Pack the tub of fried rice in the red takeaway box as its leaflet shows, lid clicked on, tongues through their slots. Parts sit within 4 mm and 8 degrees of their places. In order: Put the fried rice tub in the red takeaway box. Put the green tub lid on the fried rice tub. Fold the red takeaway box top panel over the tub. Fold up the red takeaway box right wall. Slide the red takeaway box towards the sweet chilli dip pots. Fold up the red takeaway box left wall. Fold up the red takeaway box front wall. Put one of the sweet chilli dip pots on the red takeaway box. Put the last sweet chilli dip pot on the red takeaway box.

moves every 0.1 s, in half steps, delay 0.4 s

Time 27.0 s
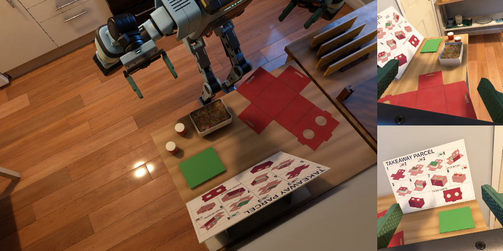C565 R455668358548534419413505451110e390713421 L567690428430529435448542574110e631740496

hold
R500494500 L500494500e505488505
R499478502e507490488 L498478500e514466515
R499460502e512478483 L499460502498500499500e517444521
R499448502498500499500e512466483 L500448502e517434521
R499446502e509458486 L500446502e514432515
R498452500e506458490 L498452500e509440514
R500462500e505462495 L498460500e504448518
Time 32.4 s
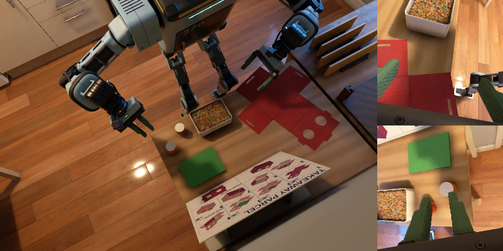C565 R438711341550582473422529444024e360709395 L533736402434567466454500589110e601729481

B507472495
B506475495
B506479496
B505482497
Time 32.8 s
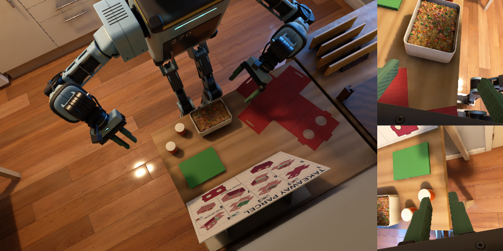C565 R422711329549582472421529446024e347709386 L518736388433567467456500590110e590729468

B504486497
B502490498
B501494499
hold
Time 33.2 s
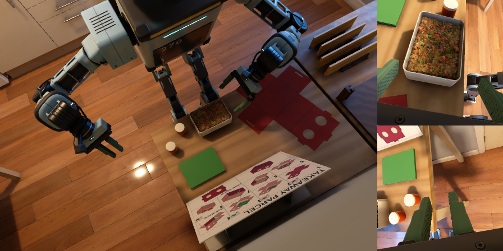C565 R411711322549582471420529447024e337709380 L508735379433567468458500591110e581729458

hold
hold
Le512484499
Le527462500
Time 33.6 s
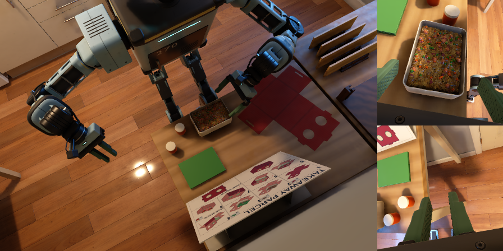C565 R406711319549582471420529447024e333709378 L504736376433567469458500591110e577729454

L498498499e534450498
Le532446497
Le528448498
Le526448498
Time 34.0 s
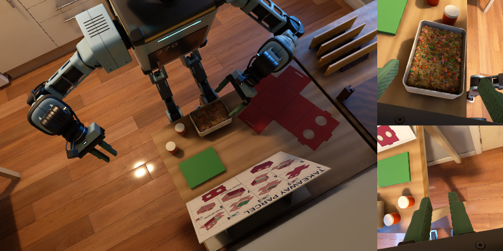C565 R407711319549582471420529447024e333709378 L504736376433567469458500591110e578728454

L498500500e523450495
Le521450493
Le517450494
Le513454495
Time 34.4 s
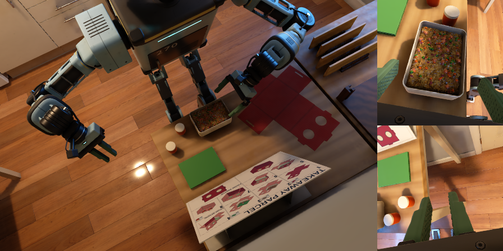C565 R407711319549582471420529447024e333709378 L504735376433567469458500591110e585717454

L500500500
hold
hold
hold
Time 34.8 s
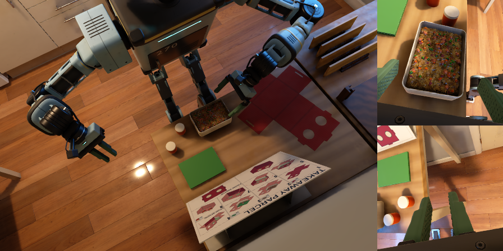C565 R407711319549582471420529447024e333709378 L504736376433567469458500591110e590706453

R502510501504498501500 L488512494
R507522504506498501500 L476526487
R509530504511496502500 L464542479e482522465
R512536506513494503500 L455550475e476528458
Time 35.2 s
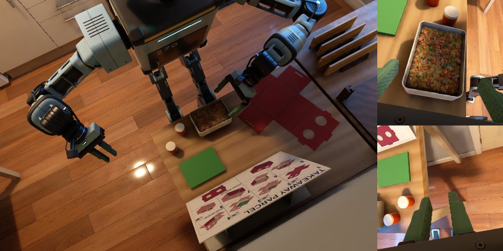C565 R407711319549582471420529447024e333709378 L504736376433567469458500591110e591703452

R513538505513494503500 L455548475500498500500e474530461
R512536506513494501500 L459540481
R510530506511496502500 L466534485
R507524504509498502500 L473526488
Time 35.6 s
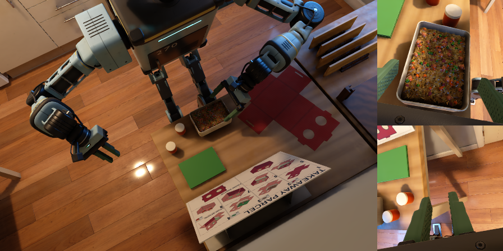C565 R408716320548585478421531447024e333708378 L498742373433567469458500591110e588706448

R505514503 L486516491
L495504497
hold
L500500502500500500491
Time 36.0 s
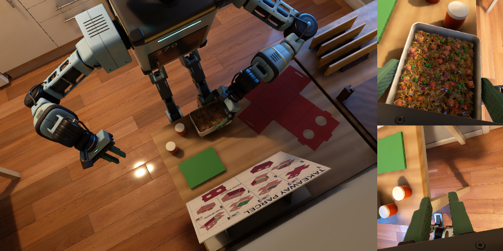C565 R411724321548587487422534447024e332706376 L489751369433567468458500591110e583712440

hold
hold
hold
hold
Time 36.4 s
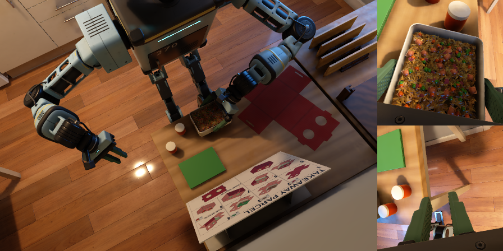C565 R411725321547587488422535447024e332706376 L488752368433567468458500591110e581714439

L500500500500500500494
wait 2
L500484500
L500464500
L502436500
L509422504
L538434514500496502500
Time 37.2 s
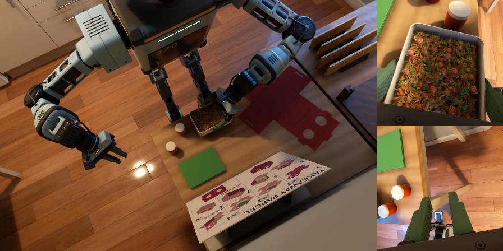C565 R411725321547587488422535447024e332706376 L488752368433567468458500591105e581714439

L570460527500492502500e539464563
L590480535500490500500e543468587
L594490536498490500500e536472594
L596498535500488500500e529474598
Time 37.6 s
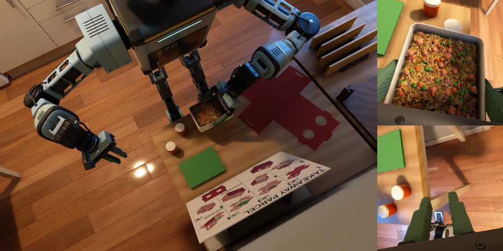C565 R411725321547587488422535447024e332706376 L490739369433567468457500590105e583708438

L596496535500488500500e520472594
L596496535500488500500e516468595
L596498535500488500500
L598494535500490500500
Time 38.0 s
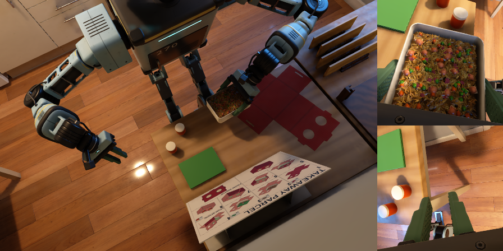C565 R411725321547587488422535447024e332706376 L507735375435567463451500587105e592702455

L596494535500490500500
L596496535500488500500
L596496533500488500500
L592496532500490500500
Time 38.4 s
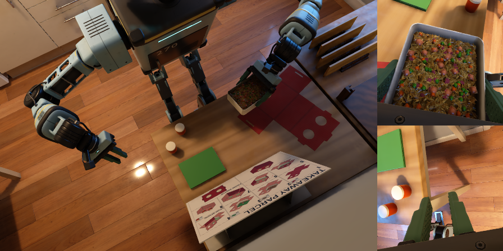C565 R411725321547587488422535447024e332706376 L531734384439567457442500582105e595695476

L583496530500490500500
L563496522500492500500
L542496515500494500500
L520498508
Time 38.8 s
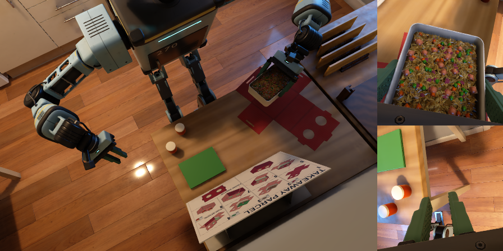C565 R411725321547587488422535447024e332706376 L550734390443567452436500577105e594688492

hold
L500500500
hold
L500500498
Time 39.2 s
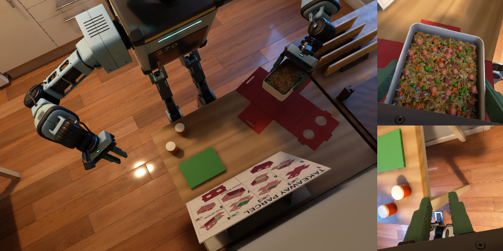C565 R411725321547587488422535447024e332706376 L565733396446567449431500573105e592684500

L494510493
L489526486
L480546476500498500500
L474558469
L480558476500498500500
L489552486
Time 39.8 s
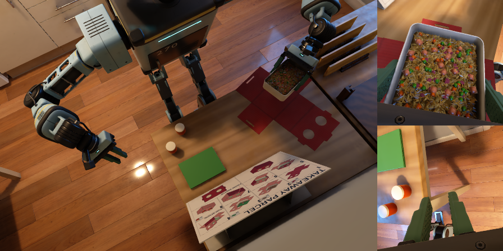C565 R411725321547587488422535447024e332706376 L565734395446567449431500573105e592684499

L495536495e501508487
L498524499500500500510
hold
hold
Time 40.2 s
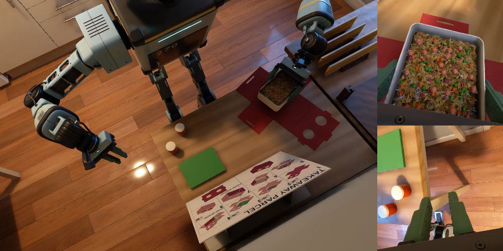C565 R411725321547587488422535447024e332706376 L560746390446567448431500572105e593691493

L500500502
hold
hold
R505502497 L508488508
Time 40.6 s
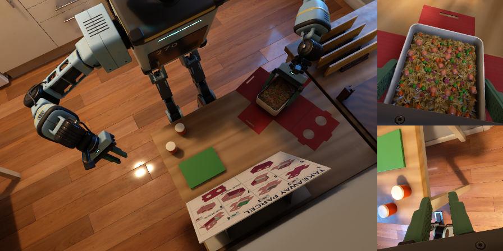C565 R411725321547587488422535447024e332705376 L560752389447567448430500572110e594692491

R513506495 L519470520
R523508495500498500500 L532450532500498500500
R531512493 L530438530502496501483
R541514491 L494446493509486504500
R546518487 L453464449516474507473
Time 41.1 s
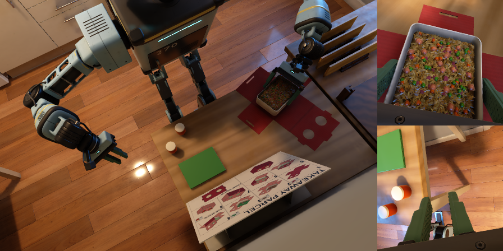C565 R412725321547587488422535447024e332705376 L561750390447567448430500572110e594691492

R550522484 L431478426518468506500
R554524485 L426484419516466507483
R557524487 L424488421516466509500
R558522486 L425490423518466508483e506522392
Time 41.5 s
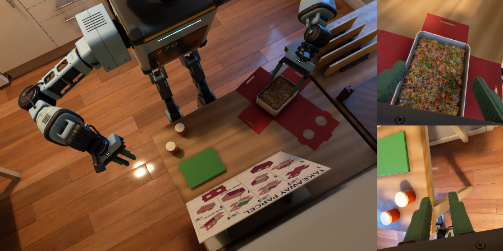C565 R420728319547588489423535447024e333699371 L562739392449568447425495566086e593686498

R558522486 L427496423518466508500e495524382
R557522487 L426500421516466509484e484526378
R555522487 L425504423517466510500
R557524487 L425506423518468508491
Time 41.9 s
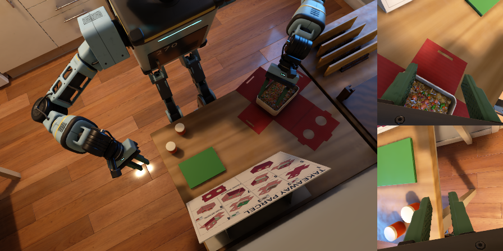C565 R432733316547587489423535446024e342707363 L546735374459573445412484545055e595693480

R556524485 L425510423518468508500
R554522485 L425516425516466509500
R553520488 L425522425516466509500
R551520488 L426526427516468509500e427512398
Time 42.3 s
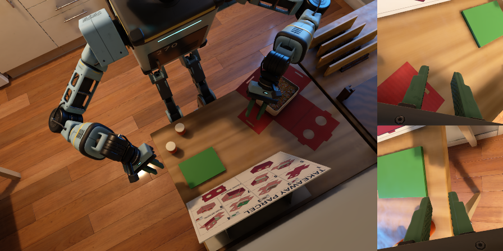C565 R444738313547587489423535446024e354716357 L529735357467578446406474519026e592698454

R543518490 L428530430516470509500e423508409
R535514492 L434530437516470509500
R525508494 L450524452512476506500
R516506496 L466518469507486504500
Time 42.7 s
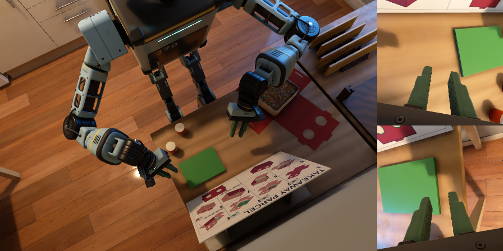C565 R456743310547587489423535446024e366721352 L513739340476583450406468492024e579703428

R508504498 L484510485505494503500
hold
hold
hold
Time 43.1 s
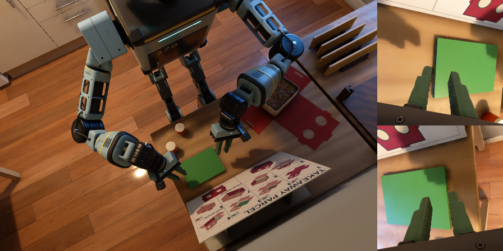C565 R463745309547587489423535446024e374724350 L500745328481587454411465471024e563705411

hold
hold
hold
hold
hold
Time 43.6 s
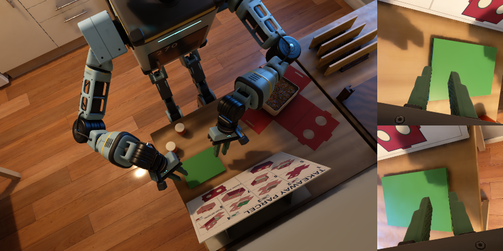C565 R464746308548587489423535446024e374724350 L499746327481587455412465469024e560705409

R500506502509500504500 L498506499507500503500
R501512504516500509500 L496514499514500509500
R501518506523500511500 L493522497524500513500
R502522508530500514500 L491528498530500516500
R502524510532500515500 L489530498532502515500
R504524509528500514500 L491530498528502514500
R506526509517500510500 L491528498517500510500
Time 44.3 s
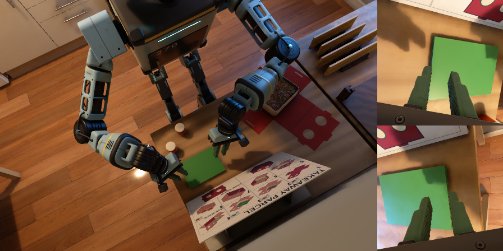C565 R464747309545589494422536449024e377724349 L498747327478589459413464467024e559706408

R508526508507500504500 L489526498507500504500
R512514507 L488516494
R513504505 L486506493
R509502504
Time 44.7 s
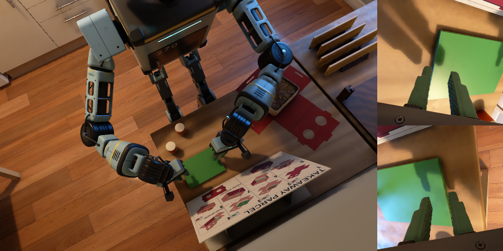C565 R465752311535593515418538457024e385723346 L497754326468593480417463459024e552707404

hold
hold
R511486504 L491488498
R513464505 L494468499
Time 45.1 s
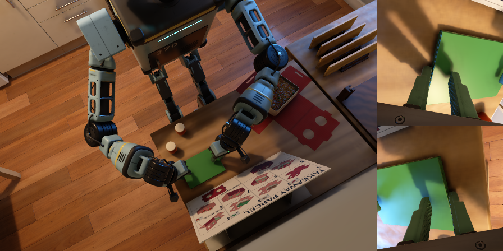C565 R466755312533593517417537458026e387724346 L495757325467593483417463458026e549708403

R514438507501498496500 L496438501497498503500
R519424512501496496500 L498422509497496503500
R532426521501494498500e520464479 L511422520499496502500
R547436534501494498500e519454475 L526434533499496502500
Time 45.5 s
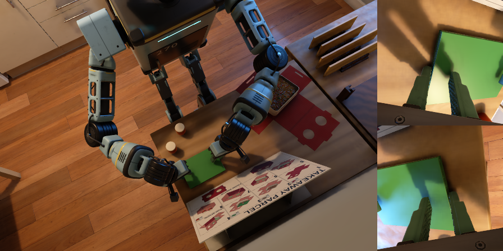C565 R466755312532593517417536458026e388723345 L495756326468593484417464457026e549707403

R562460547501494496500e524466480 L541458546497496503500
R572482555501494496500 L552480556497494505500
R578494562501492496500 L557494561499494504500
R578498562501492496500 L557496559499494502500
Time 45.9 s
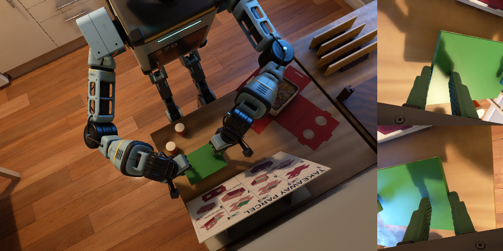C565 R469740314531593518418536456026e390717342 L498742328469593483418464455026e554701403

R576500562501492496500 L557498561499494502500
R576498562501494496500 L557498561499494502500
R578498564501494498500 L559498560499494502500
R578498562501492498500 L559498560499494502500
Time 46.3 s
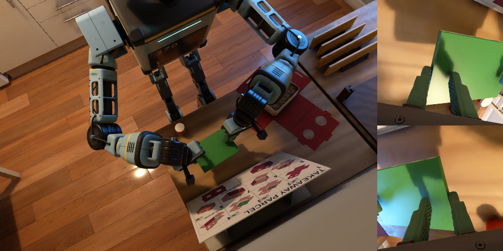C565 R482735324530593519420536452026e398713339 L510737340469593481420464452026e568701414

R576500562503492495500 L557498561499494502500
R576500562503494495500 L557500561499496502500
R577498564501494496500 L557500561499496502500
R577498564501492496500 L559498560498494500500e534484585
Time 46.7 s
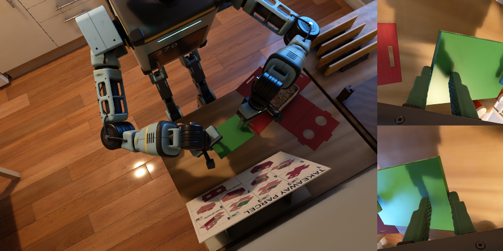C565 R495735335530593520422536449026e411714340 L522737351470593480423464448026e580702428

R576498562501492496500 L559498558498494500500
R576500562501494498500 L557498559499494502500
R577498564501494498500 L557500561499494502500
R577498564501494496500 L559498560497494503500
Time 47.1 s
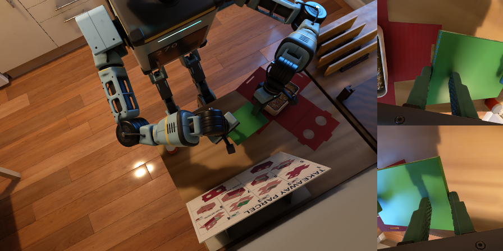C565 R512735349528593522425536444026e425713342 L538737367471593478425464444026e589702446

R577498564501494496500 L557498559497494503500
R576498562501492496500 L557498559499494502500
R576498562503492495500 L557500559498496500500
R572500561503494495500e563486551 L554498555498496500500
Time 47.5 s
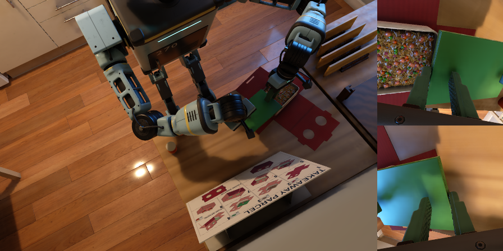C565 R527735361527593524428536441026e439711348 L552737380472593477428464440026e594698464

R559498550501496496500e552488546 L541498544499496502500
R544496537501496496500 L527498529
R526498523 L511500512
hold
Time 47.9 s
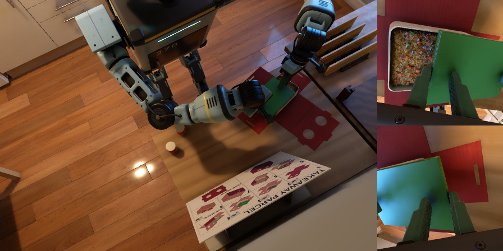C565 R542735373526593525431536437026e453707356 L566737394473593475431464437026e595692483

L493500496499500502500
hold
hold
R504508507506500499500 L491508498500500502500
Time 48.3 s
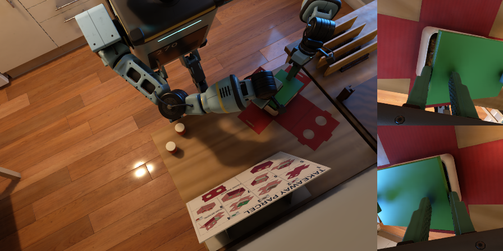C565 R550735380525593526433536435026e461704363 L573737401474593475433464435026e594687492

R502518508508500498500 L489516498503500503500
R502524508510500498500 L487522497505500505500
R502522508510500500500 L487522497505500505500
R504518507 L489518498
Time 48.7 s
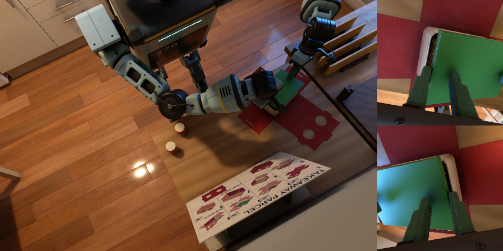C565 R550735380525593526433536435026e461704363 L574737401474593475433464435026e594687492

R504512509 L493512497
R504506509 L493506496
R506504509 L493504497
R507502511 L494502499
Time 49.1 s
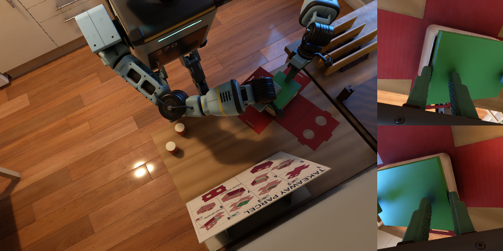C565 R549740380524592530432538437026e461707364 L573741402473594479434466433026e594689490

R506498515 L493502504
R506496517 L493500506
R506498517 L493500506
R505502513499500496500 L492504502494502501500
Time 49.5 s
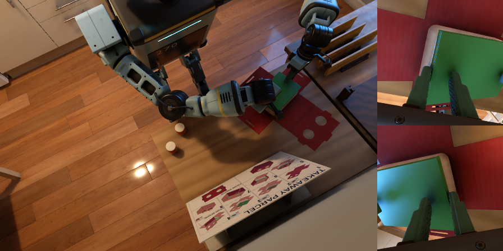C565 R549742381524592531432538437026e460708364 L573743402472594480434466433026e594689490

R505504511495500495500 L491508498492502500500
R504504509493500496500 L493508496490502500500
R506502507495500495500 L492508494490500500500
R505500503 L492506492492500502500
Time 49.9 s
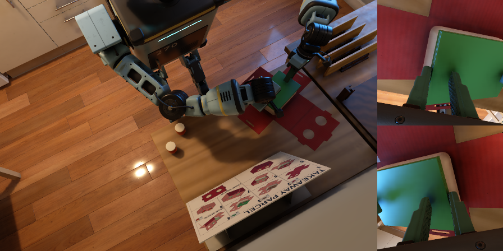C565 R549742382524592531432538437026e461708364 L573743404473594480434466433026e594688492

R504500501 L491502490
R504500501 L491500490
hold
hold
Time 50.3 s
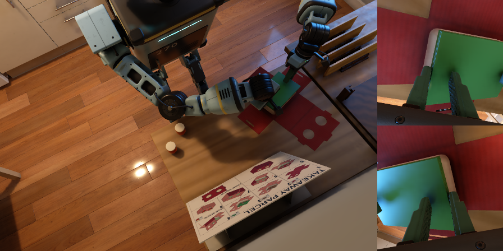C565 R549743383525593525433535435026e460709364 L573745404474593474434463435026e593687495

hold
R504502499 L497504495
R503504493501498496500 L501506498498500500500
R498504492 L504506501
R496504491501500498500 L507504503
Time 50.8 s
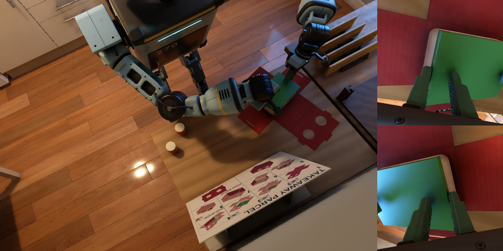C565 R549743382525593525433536435026e460709364 L572745403474593474434463435026e593688494

R494506493 L505504505
R498508499 L503508503
R500510500 L500512502
R500514500 L500514502
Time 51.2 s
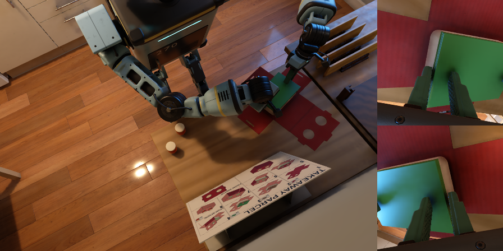C565 R549744381526593526434537435024e459709363 L573746403474593474434463435024e593688495

R500516500 L500518502
R500518500 L500518502
hold
hold
